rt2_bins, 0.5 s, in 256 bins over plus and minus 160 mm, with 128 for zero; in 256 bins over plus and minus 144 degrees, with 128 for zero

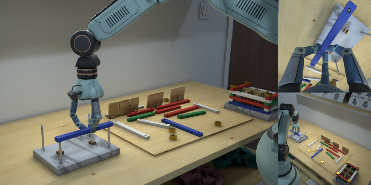R 447 410 111, -7 4 -100, 100 -1 -7, 18, tips 0 -20 147, 12 10 145, -12 10 145. Base. Camera -398 964 514, 72 -64 -28, -66 -75 1

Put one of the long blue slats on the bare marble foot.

0 128 128 121 128 128 128 251 128 128 128 128 128 128 128 128 128 128 128 128
